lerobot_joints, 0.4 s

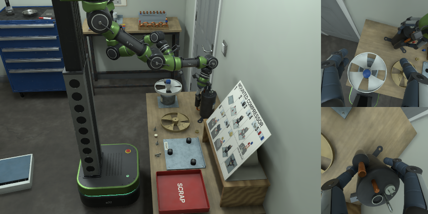R joints -10 42 44 -10 -109 -38, 673 -108 969, 13 26 -96, 70 66 27, 63, tips 0 -43 145, 12 29 146, -12 45 147. L joints -27 0 123 17 -76 117, 519 14 1100, 52 9 -85, 16 -99 0, 120, tips 0 69 146, 12 -68 147, -12 -68 147. Torso joints 771. Base. Camera 270 -1675 2017, 7 81 -59, 100 -8 1
{"right_j1.pos": -9.6, "right_j2.pos": 42.3, "right_j3.pos": 44.5, "right_j4.pos": -10.1, "right_j5.pos": -109.5, "right_j6.pos": -37.6, "right_grip.pos": 50, "right_thumb_x.pos": 0.0, "right_thumb_y.pos": -43.1, "right_thumb_z.pos": 144.9, "right_index_x.pos": 11.5, "right_index_y.pos": 28.5, "right_index_z.pos": 145.5, "right_middle_x.pos": -11.5, "right_middle_y.pos": 45.5, "right_middle_z.pos": 146.9, "left_j1.pos": -26.9, "left_j2.pos": -0.2, "left_j3.pos": 122.9, "left_j4.pos": 16.8, "left_j5.pos": -75.8, "left_j6.pos": 117.1, "left_grip.pos": 95, "left_thumb_x.pos": 0.0, "left_thumb_y.pos": 69.1, "left_thumb_z.pos": 145.7, "left_index_x.pos": 11.5, "left_index_y.pos": -67.7, "left_index_z.pos": 146.9, "left_middle_x.pos": -11.5, "left_middle_y.pos": -67.7, "left_middle_z.pos": 146.9, "t1.pos": 771.0, "forward.pos": 0.0, "left.pos": 0.0, "turn_left.pos": 0.0}

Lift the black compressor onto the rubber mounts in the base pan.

{"right_j1.pos": -9.2, "right_j2.pos": 43.9, "right_j3.pos": 41.3, "right_j4.pos": -2.5, "right_j5.pos": -109.8, "right_j6.pos": -20.9, "right_grip.pos": 30, "right_thumb_x.pos": 0.0, "right_thumb_y.pos": -10.8, "right_thumb_z.pos": 137.2, "right_index_x.pos": 11.5, "right_index_y.pos": 15.5, "right_index_z.pos": 142.1, "right_middle_x.pos": -11.5, "right_middle_y.pos": 13.7, "right_middle_z.pos": 140.8, "left_j1.pos": -26.9, "left_j2.pos": -0.2, "left_j3.pos": 122.9, "left_j4.pos": 16.7, "left_j5.pos": -75.8, "left_j6.pos": 117.2, "left_grip.pos": 95, "left_thumb_x.pos": 0.0, "left_thumb_y.pos": 69.2, "left_thumb_z.pos": 145.6, "left_index_x.pos": 11.5, "left_index_y.pos": -67.8, "left_index_z.pos": 146.8, "left_middle_x.pos": -11.5, "left_middle_y.pos": -67.8, "left_middle_z.pos": 146.8, "t1.pos": 771.0, "forward.pos": -0.1, "left.pos": 0.0, "turn_left.pos": 0.0}
